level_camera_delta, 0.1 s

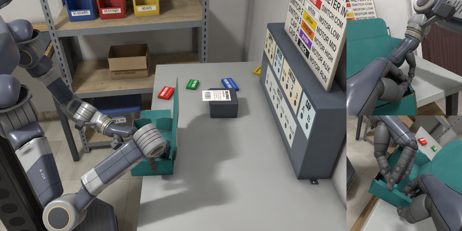R -96 763 730, 1 100 -2, 3 2 100, 18, tips 14 30 124, 21 62 125, 4 65 125, -12 64 121, -27 67 109. L -158 738 743, 39 72 -58, -87 49 2, 0, tips 15 -51 118, 22 -55 127, 4 -50 125, -12 -51 122, -27 -53 109. Base. Camera 1614, -3 61 79, 100 4 0

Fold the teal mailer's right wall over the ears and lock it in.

R504464497508497501505t501498500i500505500m500501501r500502500l499501500 L505529501505498506500t503486492i497524489m501508495r500499500l500499500 B500500500
